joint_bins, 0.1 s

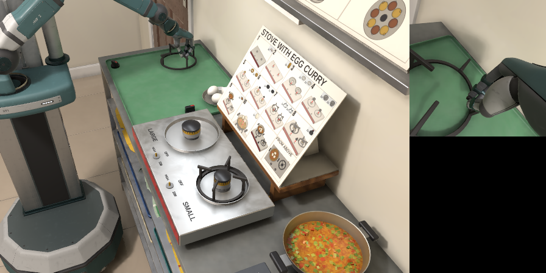R joints -99 46 81 16 0, -60 678 64, 0 0 -100, -15 99 0, 0, tips 15 38 124, 21 52 125, 4 53 125. Torso joints 611. Base. Camera 1420 163 887, -72 30 -63, 38 92 0

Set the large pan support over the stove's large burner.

128 125 127 132 128 0 128 128 128 128 128 128 128 128 128 128 128 128 128
